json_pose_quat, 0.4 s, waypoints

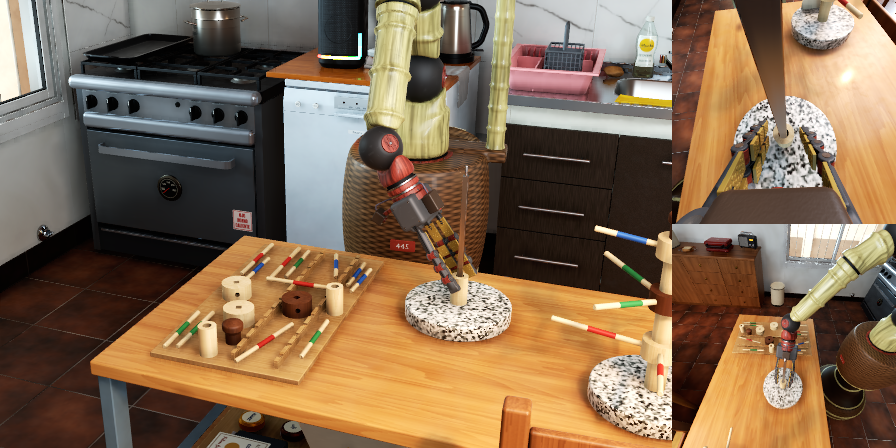R 612 167 87, 13 56 -82, 97 -23 -1, 50. Base. Camera 2093 287 795, -90 -21 -38, -23 97 0
{"arm": {"position": [0.612, 0.167, 0.087], "rotation": [0.190, -0.748, -0.591, -0.235], "gripper": 0.050}, "base": [0.000, 0.000, 0.000]}

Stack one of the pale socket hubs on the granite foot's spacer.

{"arm": {"position": [0.601, 0.120, 0.135], "rotation": [0.187, -0.753, -0.584, -0.238], "gripper": 0.053}, "base": [0.000, 0.000, 0.001]}
